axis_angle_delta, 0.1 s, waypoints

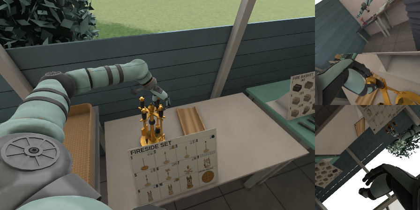R 460 -438 438, 97 -26 -2, 26 96 -5, 16, tips 13 25 105, 20 54 105, 6 53 105. L 492 295 336, -1 0 -100, -31 95 0, 17, tips 13 -24 104, 20 -53 105, 6 -53 105. Base. Head 32 44. Camera 65 44 830, 61 38 -69, 53 -85 0

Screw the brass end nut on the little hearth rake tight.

right position: 0.0 0.0 0.0; rotation: -0.07 -0.99 -0.09 0.6; gripper: 1.5; thumb: 0.0 0.0 0.0; index: 0.0 0.0 0.0; middle: 0.0 0.0 0.0
left position: 0.0 -0.1 0.1; rotation: 0.00 -0.01 -1.00 26.0; gripper: 1.9; thumb: 0.0 0.2 0.0; index: 0.0 -0.1 0.0; middle: 0.0 -0.2 0.0
base: 0.0 0.0 0.0
head: -0.1 0.0
